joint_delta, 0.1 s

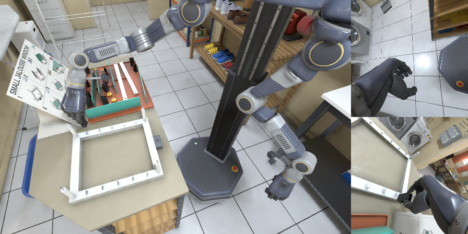R joints 72 55 -71 70 73 -61 -59, 540 -436 969, 14 -18 -97, 77 64 -1, 8, tips 15 31 124, 16 64 125, 6 45 63, -10 43 56, -22 42 51. L joints 87 -20 -9 85 10 -63 -82, 150 348 706, -42 0 -91, -91 0 42, 38, tips 15 -20 124, 21 -73 125, 4 -74 125, -12 -74 122, -28 -76 110. Torso joints 704. Base. Camera 669 163 1547, -51 -39 -77, -62 78 1

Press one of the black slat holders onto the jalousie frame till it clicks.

R437519529393598453304492t505538481i506462480m500500500r500501500l500500500 L500500501500501500499501t500500500i500500501m500500500r500500500l500500500 B500500500
